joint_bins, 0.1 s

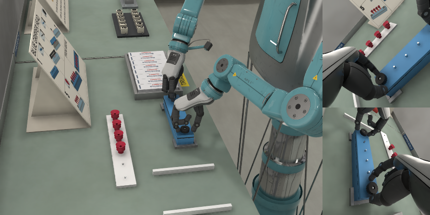R joints 41 48 -82 106 37 -36 18, 365 -134 56, 0 0 -100, 62 79 0, 13, tips 4 27 125, 28 66 126, 7 44 70. L joints 30 26 -76 107 -2 -76 73, 364 58 57, 0 0 -100, -99 10 0, 17, tips 15 -25 124, 15 -69 125, 7 -43 75. Torso joints 478. Base. Camera 645 1084 805, -17 -82 -54, -98 18 3

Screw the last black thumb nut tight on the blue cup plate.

128 128 128 128 128 128 128 10 128 130 128 127 127 127 128 128 128 128 128 128 128 128 128 128 45 128 128 128 128 128 128 128 128 128 128 128 128 128
